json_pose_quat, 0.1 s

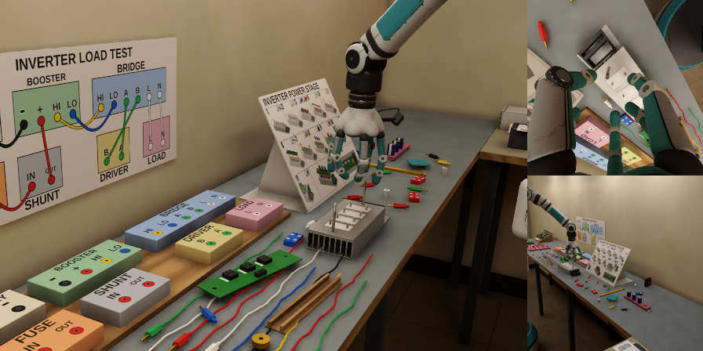R 648 -103 131, -1 0 -100, -25 97 1, 54, tips 0 -55 146, 43 -14 155, 14 20 146, -14 20 146, -68 -22 151. Base. Camera -124 954 523, 68 -67 -30, -69 -72 5
{"arm": {"position": [0.648, -0.103, 0.131], "rotation": [0.005, 0.125, -0.992, -0.002], "gripper": 0.054, "thumb": [0.000, -0.055, 0.146], "index": [0.043, -0.014, 0.155], "middle": [0.014, 0.020, 0.146], "ring": [-0.014, 0.020, 0.146], "little": [-0.068, -0.022, 0.151]}, "base": [0.000, 0.000, 0.000]}

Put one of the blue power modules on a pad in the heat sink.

{"arm": {"position": [0.648, -0.103, 0.133], "index": [0.018, -0.006, 0.149], "middle": [0.015, 0.020, 0.146], "little": [-0.060, -0.019, 0.150]}}
